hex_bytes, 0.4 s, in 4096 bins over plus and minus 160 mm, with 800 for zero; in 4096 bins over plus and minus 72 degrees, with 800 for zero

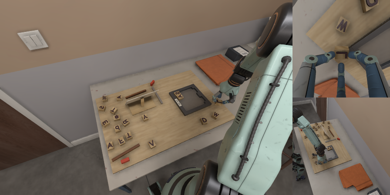R 435 625 476, 0 100 6, -70 -5 71, 33, tips 0 -26 146, 23 16 146, -17 10 144. Base. Camera 711, 0 79 62, 100 0 0

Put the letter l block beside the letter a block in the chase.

9DB9EE7A384D803C37DDB8008008008117F57F4800800800800800800
